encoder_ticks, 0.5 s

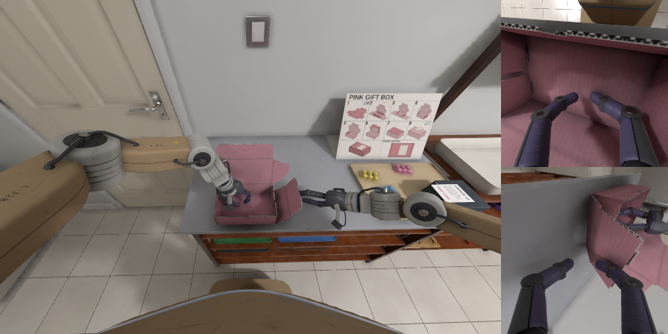R joints 38 60 -70 105 -20 1 32, 412 -192 74, 42 71 -56, -2 63 78, 32, tips 0 -25 146, 0 24 147. L joints 78 8 -104 73 -54 -3 75, 420 36 22, 6 -30 -95, -19 93 -30, 17, tips 0 16 145, 0 -17 147. Torso joints 559. Base. Head 0 49. Camera 94 -2 606, 66 0 -75, 0 -100 0
2481,2730,1255,3238,1823,2064,2416,32,0,-25,146,0,24,147,2934,2139,862,2878,1438,2010,2906,17,0,16,145,0,-17,147,559,0,0,2048,2049,2602

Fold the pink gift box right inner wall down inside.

2510,2622,1260,3306,1783,1895,2469,32,0,-25,146,0,24,146,2923,2139,857,2870,1448,2010,2898,33,0,32,150,0,-17,147,559,0,0,2048,2049,2602
